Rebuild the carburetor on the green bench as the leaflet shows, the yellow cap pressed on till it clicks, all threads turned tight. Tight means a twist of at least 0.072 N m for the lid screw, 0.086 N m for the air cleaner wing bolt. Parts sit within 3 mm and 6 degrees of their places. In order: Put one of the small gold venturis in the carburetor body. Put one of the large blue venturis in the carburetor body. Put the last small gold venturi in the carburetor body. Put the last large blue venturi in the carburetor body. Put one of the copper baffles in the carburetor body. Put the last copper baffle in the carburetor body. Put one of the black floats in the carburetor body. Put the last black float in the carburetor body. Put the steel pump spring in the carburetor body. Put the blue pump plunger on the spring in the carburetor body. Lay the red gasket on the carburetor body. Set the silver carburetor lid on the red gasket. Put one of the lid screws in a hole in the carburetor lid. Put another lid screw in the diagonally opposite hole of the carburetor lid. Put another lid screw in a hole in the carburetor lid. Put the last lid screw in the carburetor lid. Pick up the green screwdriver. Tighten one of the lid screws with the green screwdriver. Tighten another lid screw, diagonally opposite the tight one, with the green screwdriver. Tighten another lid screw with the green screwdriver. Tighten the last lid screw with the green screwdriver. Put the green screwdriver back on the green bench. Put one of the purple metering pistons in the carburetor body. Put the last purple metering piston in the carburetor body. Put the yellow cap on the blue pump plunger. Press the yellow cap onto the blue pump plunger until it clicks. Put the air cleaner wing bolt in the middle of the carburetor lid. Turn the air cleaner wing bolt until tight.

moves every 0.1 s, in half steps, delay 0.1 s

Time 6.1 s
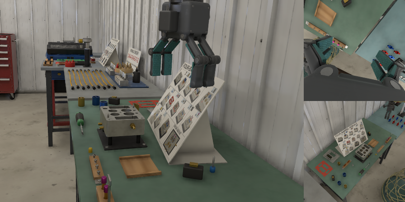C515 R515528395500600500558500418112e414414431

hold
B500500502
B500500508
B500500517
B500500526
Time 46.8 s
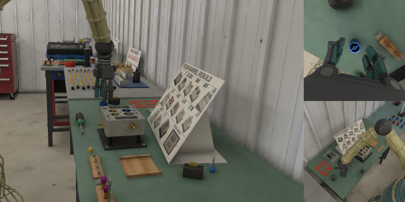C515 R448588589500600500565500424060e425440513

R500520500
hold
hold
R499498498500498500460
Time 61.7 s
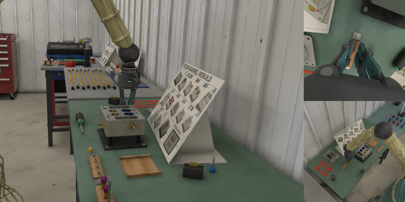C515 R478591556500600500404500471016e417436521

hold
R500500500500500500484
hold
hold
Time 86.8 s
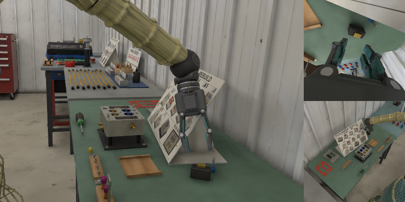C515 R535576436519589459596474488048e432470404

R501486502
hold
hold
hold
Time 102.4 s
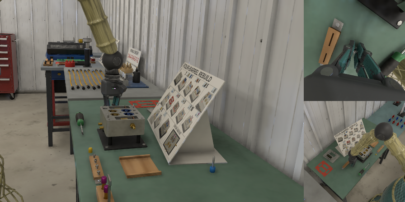C515 R462597552500600500413500451009e413434523

hold
hold
hold
R499476498
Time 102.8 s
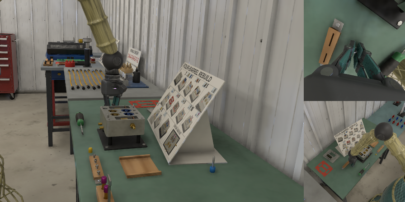C515 R462597552500600500413500451008e413434523

R500450493
R499424475500498500500e468452449
R497414454e464444431
R498418433501496502500e460444421
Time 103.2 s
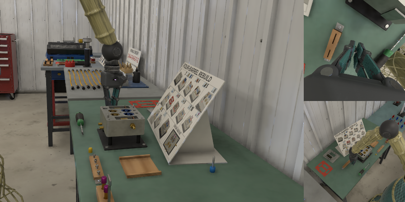C515 R462583547501600500413501451008e406424513

R497428417e462450417
R498440407498496501500e467456417
R497452401498496501500
R497470401
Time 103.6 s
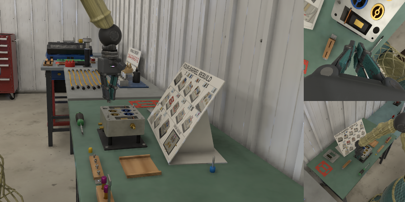C515 R461569527500600501415500448008e399414494

R497486408498498501500
R500508439
R500526469
R502522492
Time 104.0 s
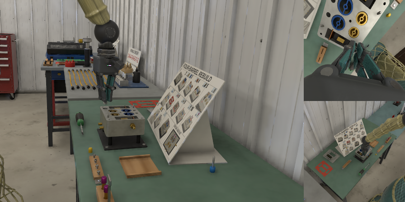C515 R461570513500600500415500447008e399413486

R499508498
hold
hold
R502502503
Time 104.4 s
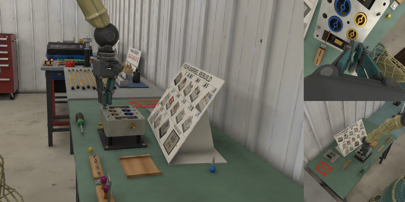C515 R461571513500600500415500447008e400413486

R501504506
R499508503
R498514501
R500518500
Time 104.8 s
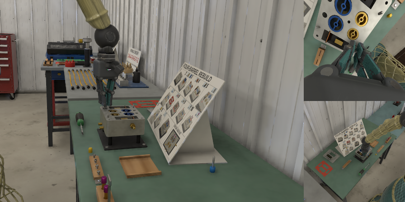C515 R461573514500600500415500447008e401414488

R500516500
R498510501
hold
hold
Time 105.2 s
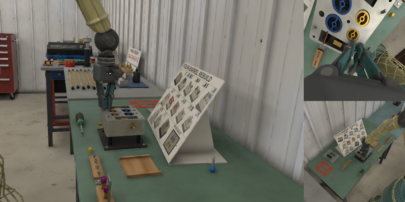C515 R461575514500600500415500447008e403415489

hold
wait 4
R499500503500500500514
hold
hold
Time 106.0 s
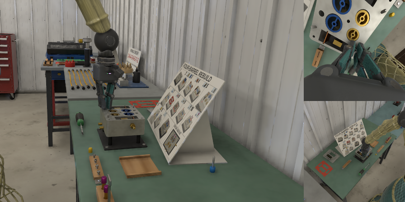C515 R461575514500600500415500447020e403415489

hold
hold
hold
hold
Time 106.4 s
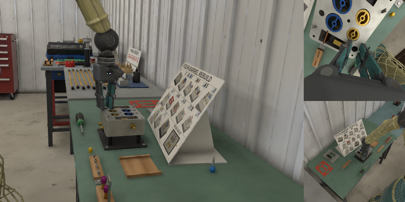C515 R461575514500600500415500447023e403415489

R500476493e483488480
R503452482e468478464
R511440450500498500500
R521438421500496500511
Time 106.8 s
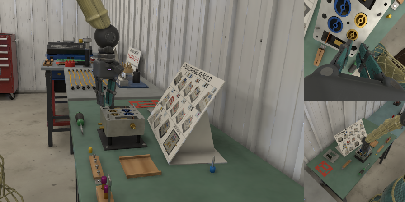C515 R461569511500600500415500447023e397412481

R533444402500492500500
R543450395500490500500e481492406
R553452396500488500500e489500408
R561456398500488500500e496506418
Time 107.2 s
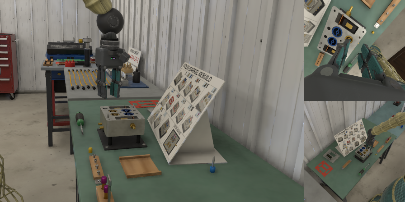C515 R469557490500600501419500442033e393410461

R567460404497488499500e506514426
R575464408497490499500
R584468412498490501500
R592472417500488500500
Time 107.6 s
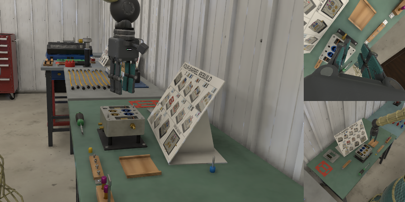C515 R484548469500600501424500435033e396414445

R601478428499488498500
R608484435499488498500e558546464
R614492448497488499500e568554469
R616504456499488498500
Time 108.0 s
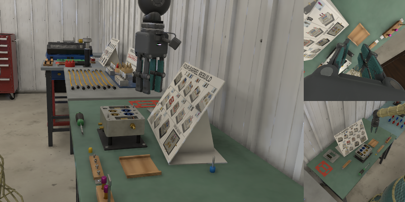C515 R506544453499600501430500429033e408424436

R620516465499488498500
R619530475499490498500
R615548487499490498500
R609564493499488498500
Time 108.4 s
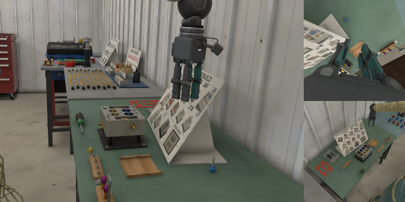C515 R531548445499600500436500423033e427440436

R594584500501488497500e584594509
R576600504501488497500e575594507
R554612507501492497500e563586510
R536610508501494497500e550574511
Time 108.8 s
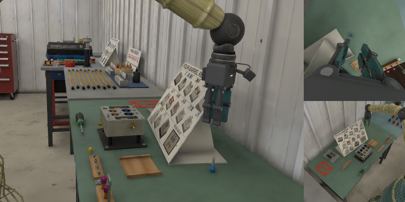C515 R550567444499600500442499418033e443460439

R517590508e535554507
R506562506e520534502
R500532504e509516499
hold
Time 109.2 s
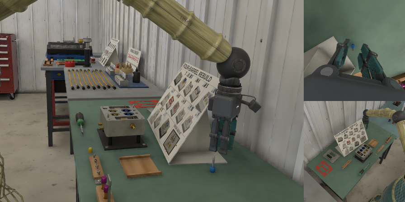C515 R554584445499600500444500417034e449469440

hold
hold
hold
hold
R499514503500500500495
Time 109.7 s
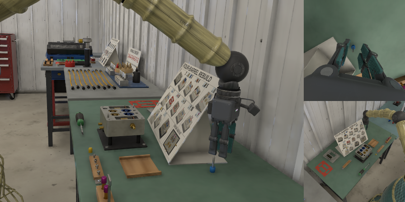C515 R554585445500600501444500417034e449468440

R498526501
R500530500
R500526500
R498514501
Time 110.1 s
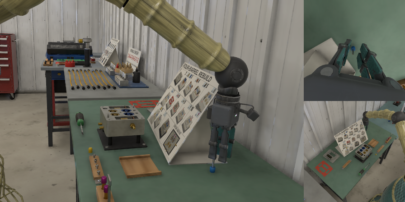C515 R554590445500600501444500417028e450472440

hold
hold
R498498501499500498472
hold
